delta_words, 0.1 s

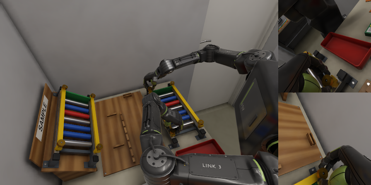R 27 686 742, 0 100 0, -82 0 58, 18, tips 14 31 124, 25 63 125, 6 64 125, -10 40 59, -21 40 54. L 124 687 425, 0 100 0, -100 0 8, 17, tips 15 -31 124, 24 -64 125, 6 -62 125, -10 -40 60, -21 -40 54. Base. Camera 782, -5 70 72, 100 6 0

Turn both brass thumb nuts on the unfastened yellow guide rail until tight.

R left 1 up 1 away 1 cw 24 close 15t505525490i497486495m500487494r500501498l500501499 L up 1 near 1 cw 24 close 15t504474490i498515495m499511495r500499498l500499499 B500500500
